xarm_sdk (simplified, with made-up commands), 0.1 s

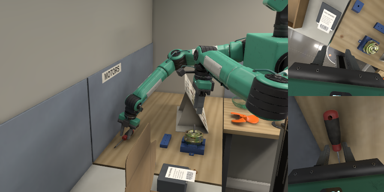R 751 -168 868, 23 -10 -97, -89 39 -25, 35. L 439 194 1173, 8 1 -100, 0 -100 -1, 50. Base. Camera 660 1187 1563, -1 -95 -32, -100 1 0
right.set_servo_cartesian([751.3, -168.2, 867.9, -165.3, 0.1, -113.6])
right.set_gripper_position(271)
left.set_servo_cartesian([438.7, 193.6, 1173.2, -179.6, -4.5, 0.1])
left.set_gripper_position(387)
base.move(0.0, 0.0, 0.0)

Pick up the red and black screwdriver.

right.set_servo_cartesian([751.6, -167.4, 867.3, -165.2, 0.1, -113.6])
left.set_servo_cartesian([438.8, 193.8, 1173.1, -179.7, -4.5, 0.1])
